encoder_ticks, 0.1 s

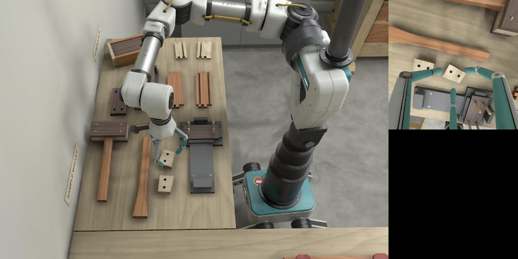R joints 102 17 -98 90 -83 85 5, 496 64 54, 0 0 -100, -39 -92 0, 65, tips 0 -39 199, 34 19 199, -34 19 199. Torso joints 305. Camera 460 707 1125, -5 -56 -83, -99 10 -1
3203,2237,935,3069,1101,3010,2110,65,0,-39,199,34,19,199,-34,19,199,305

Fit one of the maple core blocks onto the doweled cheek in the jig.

3182,2237,923,3070,1083,2992,2117,66,0,-39,199,35,19,200,-34,20,199,305
